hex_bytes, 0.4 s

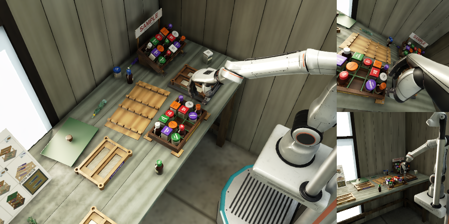R 137 1151 1000, -3 100 1, -66 -3 75, 40, tips 21 36 177, 34 98 178, 9 97 178, -14 58 90, -31 56 83. Base. Camera 1288, -1 78 62, 100 1 0

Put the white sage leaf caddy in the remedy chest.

48EA9F7C680F7F381EA728008008008008008008008008008007F881880A7F3809800800800
